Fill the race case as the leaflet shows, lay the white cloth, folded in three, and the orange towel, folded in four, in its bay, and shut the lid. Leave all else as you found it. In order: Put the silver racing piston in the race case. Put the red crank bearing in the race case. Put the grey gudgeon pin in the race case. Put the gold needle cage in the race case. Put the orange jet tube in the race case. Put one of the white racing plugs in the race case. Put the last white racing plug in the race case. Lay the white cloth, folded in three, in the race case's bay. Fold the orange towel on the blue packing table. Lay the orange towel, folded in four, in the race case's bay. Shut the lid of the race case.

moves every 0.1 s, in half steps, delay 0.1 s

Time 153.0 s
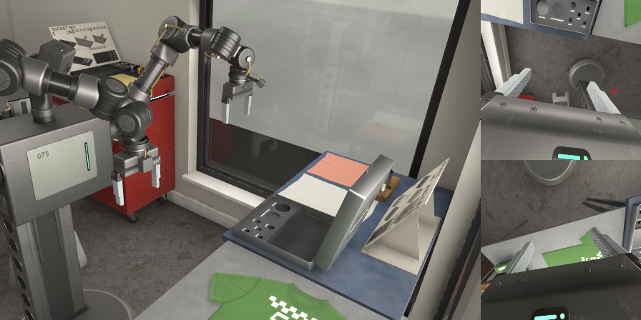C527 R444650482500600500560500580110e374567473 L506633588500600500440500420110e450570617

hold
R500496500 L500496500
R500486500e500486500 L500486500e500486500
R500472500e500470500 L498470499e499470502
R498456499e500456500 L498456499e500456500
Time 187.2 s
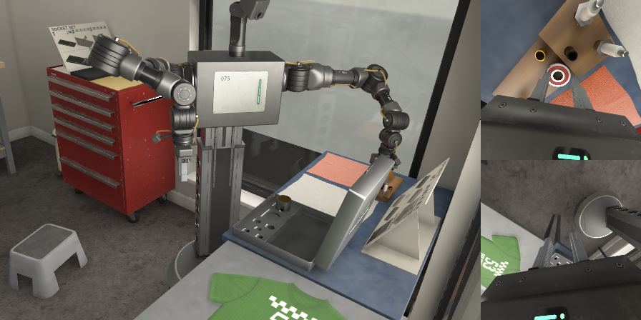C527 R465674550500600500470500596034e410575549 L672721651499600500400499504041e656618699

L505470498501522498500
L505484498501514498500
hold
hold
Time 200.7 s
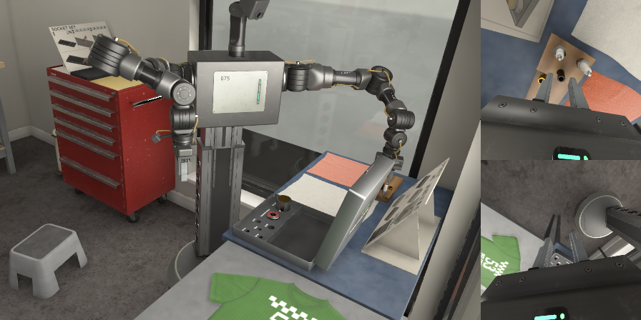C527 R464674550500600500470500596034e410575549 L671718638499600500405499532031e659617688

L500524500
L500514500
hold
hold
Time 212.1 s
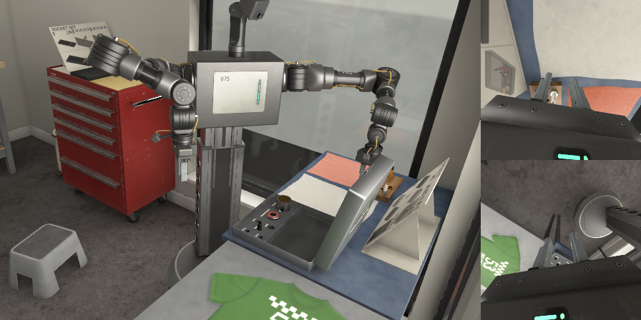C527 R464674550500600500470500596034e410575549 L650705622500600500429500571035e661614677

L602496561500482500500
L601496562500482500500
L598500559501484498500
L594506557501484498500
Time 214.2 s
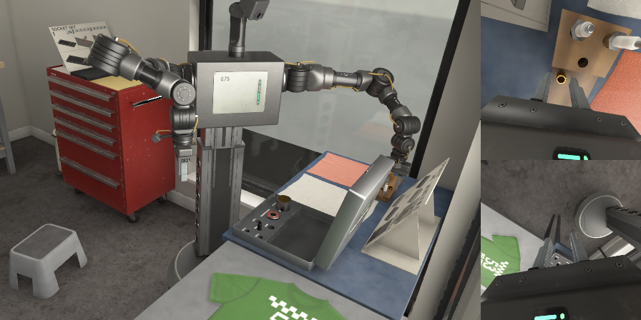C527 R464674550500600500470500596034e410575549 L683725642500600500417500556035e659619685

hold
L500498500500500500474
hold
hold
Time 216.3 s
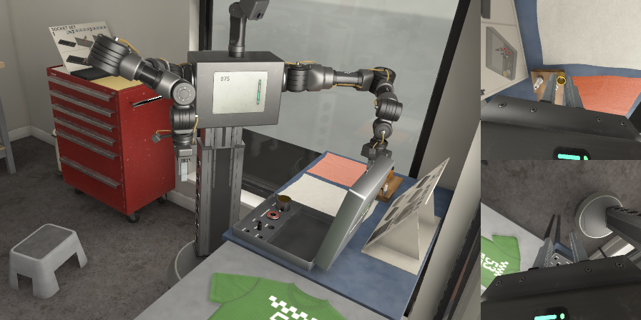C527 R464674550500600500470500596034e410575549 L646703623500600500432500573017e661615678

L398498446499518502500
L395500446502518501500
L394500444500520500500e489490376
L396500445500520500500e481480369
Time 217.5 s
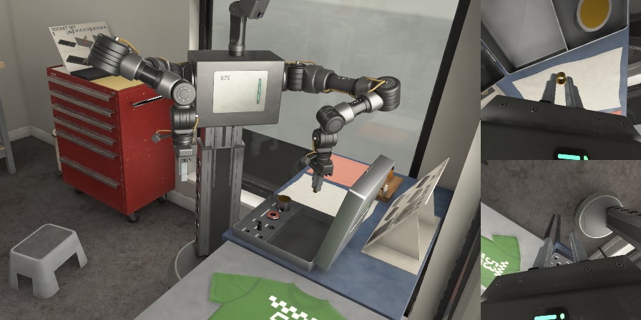C527 R464675550500600500470500596034e410575549 L583703590501600500466500594017e635607603

L395498446499518502500
L398498446500520500500
L399500446500520500500
L398498446499518502500
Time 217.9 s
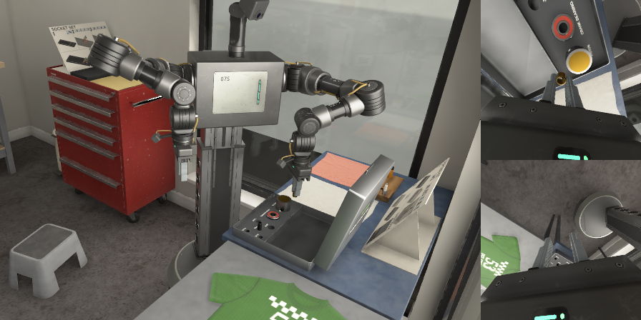C527 R464674550500600500470500596034e410575549 L562703579501600500479500598017e615607587

L397500447499518502500
L397500447500518500500e396500454
L398502448500518500500e397496461
L412512453497516501500e409506472
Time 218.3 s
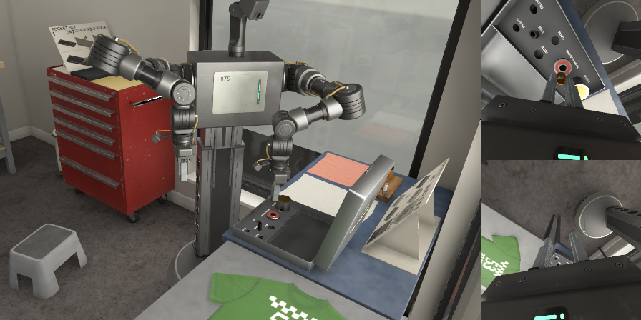C527 R464674550500600500470500596034e410575549 L541703568500600501491499600017e594607577

L427526463497514501500e425524480
L457548478e450538488
Re500502500 L481562488500504500500e474548494
L497560496e487546498
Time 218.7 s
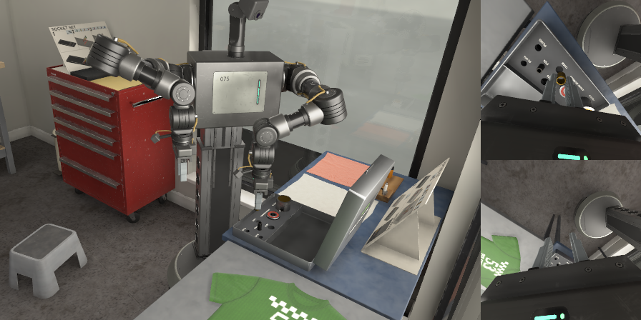C527 R464674550500600500470500596034e410575549 L530711563500600500498500600017e583614574

L503544499
L502526501
L499514502
L499504502
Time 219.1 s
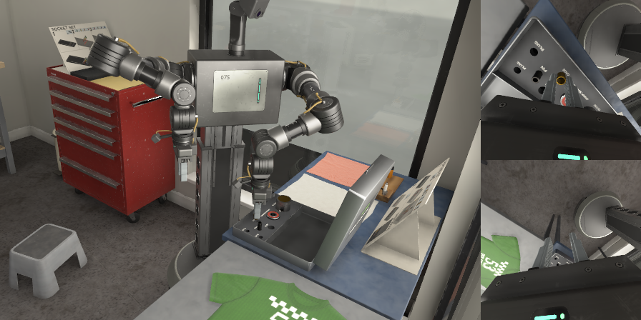C527 R464674550500600500470500596034e410575549 L530718563500600500498500600017e582619574

L500504500
hold
hold
hold
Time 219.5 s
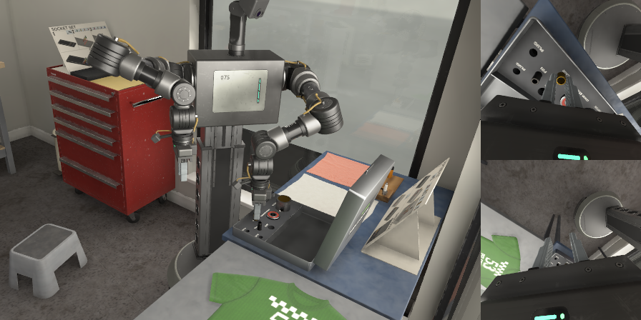C527 R464674550500600500470500596034e410575549 L530719563500600500498500600017e582620574

L502500501
L506500501
L511502501
L513502500
L512504499
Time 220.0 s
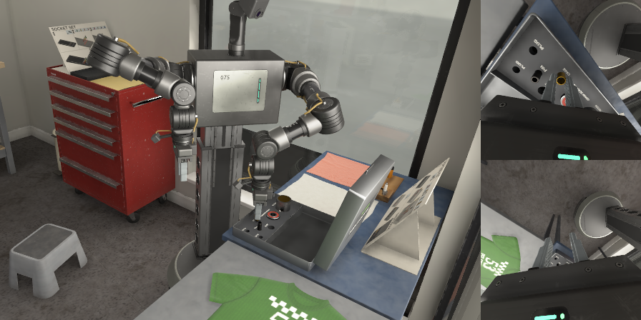C527 R464674550500600500470500596034e410575549 L532719563500600500498500600017e583620575

L507506499
L504508500
L502510501
L502510501
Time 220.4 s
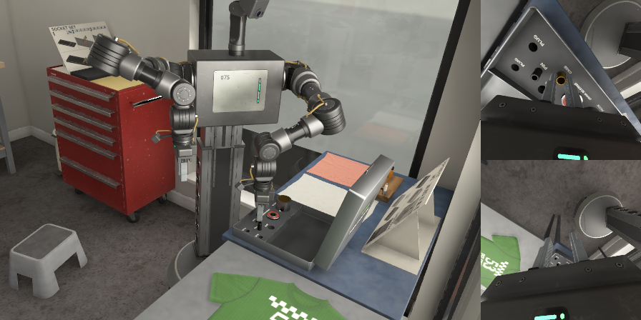C527 R464674550500600500470500596034e410575549 L533720563500600500498500600017e584621575

L500510500
L500512500
L500512500
L500510500
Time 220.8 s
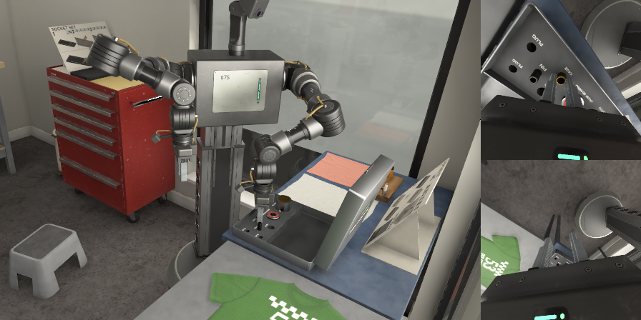C527 R464674550500600500470500596034e410575549 L533723563500600500498500600017e584623575

L500510500
L500508500
L500500500
hold
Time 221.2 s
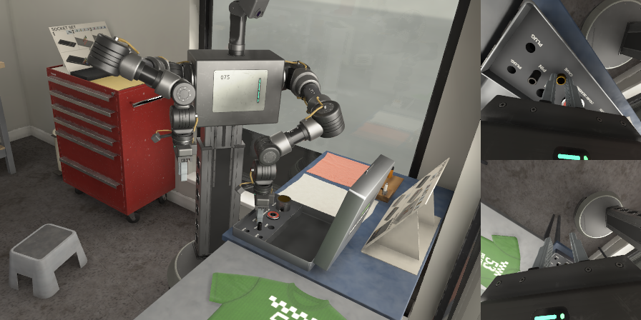C527 R464674551500600500470500596034e410575549 L533723563500600500498500600017e584623575

hold
hold
hold
hold
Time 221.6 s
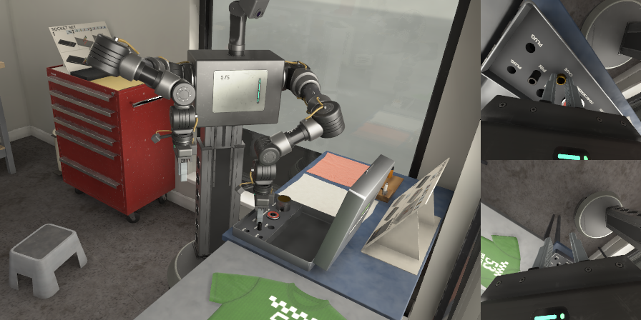C527 R464674550500600500470500596034e410575549 L533723563500600500498500600017e584623575

L500500500500500500512
hold
hold
hold
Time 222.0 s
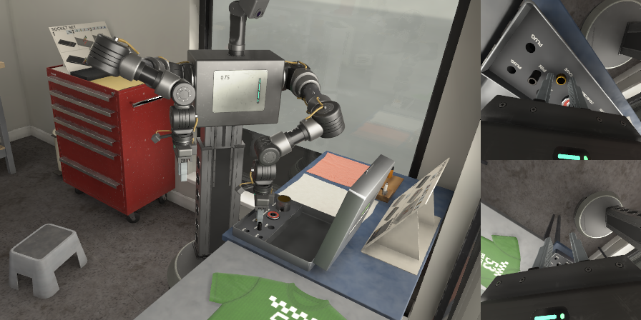C527 R464674550500600500470500596034e410575549 L533723563500600500498500600029e584623575

L500492500
L500476500
L505460503499498502510
L517448511500496500500
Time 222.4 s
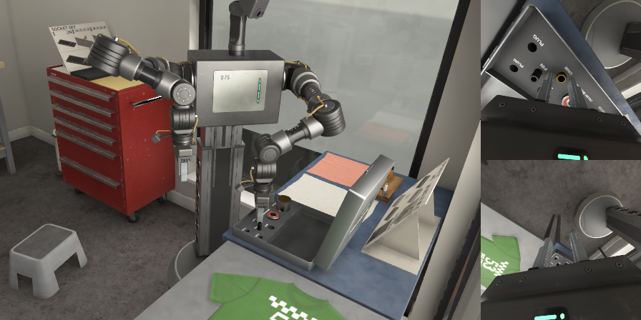C527 R464674550500600500470500596034e410575549 L533719563500600500498500600029e585620575

L536448523500490500500
L561456535500484500500
L583472549500478500500
L594484557500476500500e596482536
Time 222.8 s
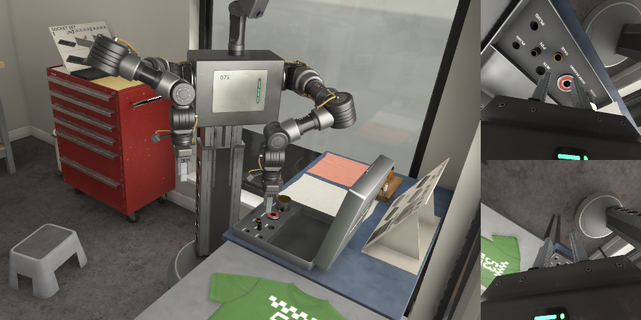C527 R464674550501600500470500596034e410575549 L544710569500600499487501599039e598614578

L600492560500474500500e600488542
L599494557502474501500e599494548
Re502500501 L598496559503474499500e596496558
L598494559501474498500e592490562
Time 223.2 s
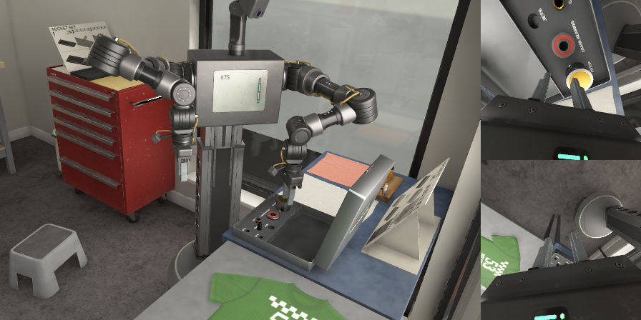C527 R464674550501600500470500596034e410575548 L565709581500600500470500595039e618612588

L600494560500472500500
L598494559500472500500
L595494560502474501500
L595494560500474500500
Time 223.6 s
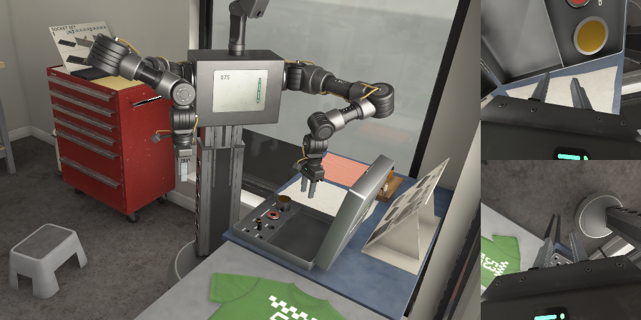C527 R464674550501600500470500596034e410575549 L585708593500600500452500588039e638611605

L596494562501474498500
L593494563501474498500e570492614
L595494564500474500500e563490624
L595494564500474500500
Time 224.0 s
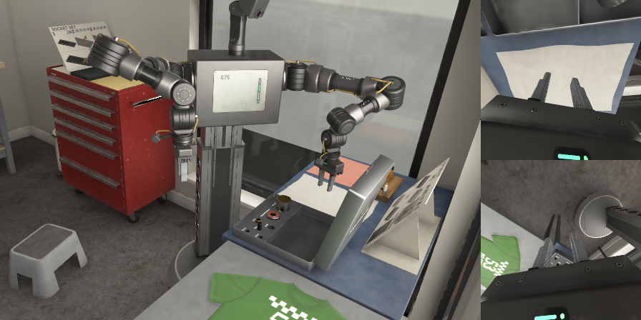C527 R464674550501600500470500596034e410575549 L604706606500600499436500577039e653610629

L594494566500474500500
L592494567500474500500
L592494567501474498500
L593494570501474498500
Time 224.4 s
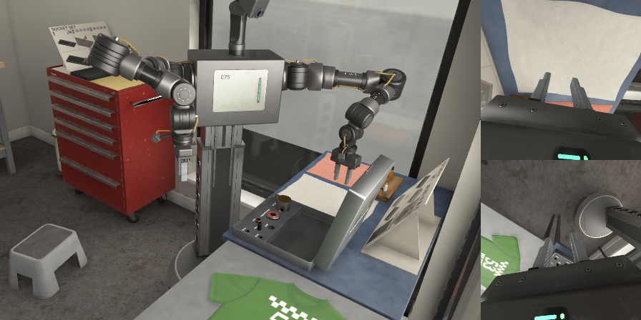C527 R464674550500600500470500596034e410575548 L623705619500600499423500564039e661611660

L591494569501474498500
L590494570500472500500
L588494570500472500500
L587494571500474500500
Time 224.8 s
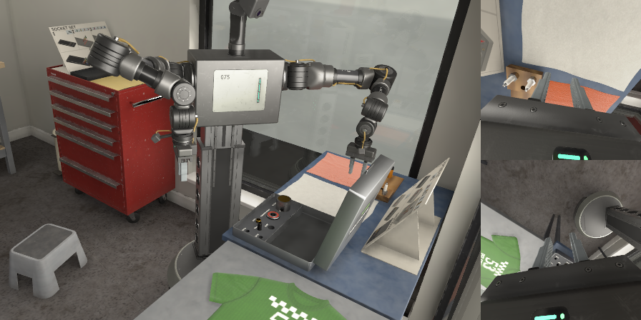C527 R464674550500600500470500596034e410575548 L642704634499600499412500548039e659615688

L588494570501474498500
Re499500502 L589494572501474498500e473504579
L589494572503474499500e476488564
L589494572503474499500e481476551
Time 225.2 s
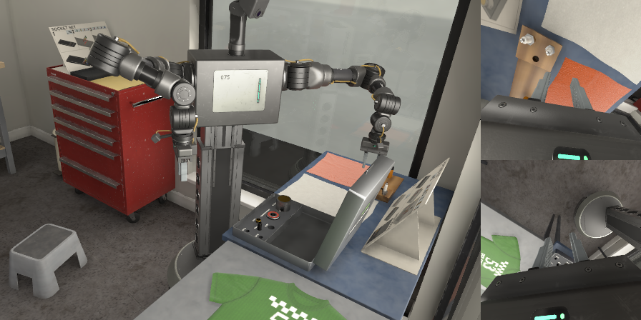C527 R464674550500600500470500596034e410575549 L660703648499600500405499531039e654616705

L590494570501472498500e482468540
L589494572501474498500e485464530
L588492570500474500500e489472521
L586494569500474500500
